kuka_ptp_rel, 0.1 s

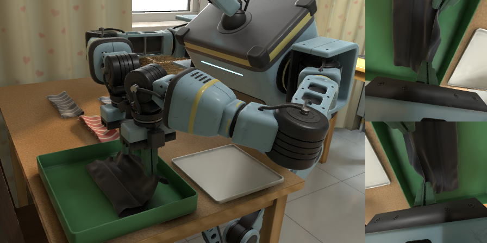R joints 126 11 -88 88 93 -92 -5, 504 14 69, -3 2 -100, 99 -12 -4, 2. L joints 120 31 -79 100 89 -101 -28, 515 133 70, -4 1 -100, -99 12 4, 2. Torso joints 279. Base. Camera 919 730 506, -58 -71 -40, -78 62 5

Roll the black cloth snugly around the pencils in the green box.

R: PTP_REL {A1 0.20, A2 -0.41, A3 0.23, A4 -1.50, A5 0.48, A6 -0.61, A7 -1.02}
R: GRIP(0.0)
L: PTP_REL {A1 0.33, A2 -0.60, A3 0.14, A4 -1.47, A5 0.40, A6 -0.51, A7 -0.79}
L: GRIP(0.0)
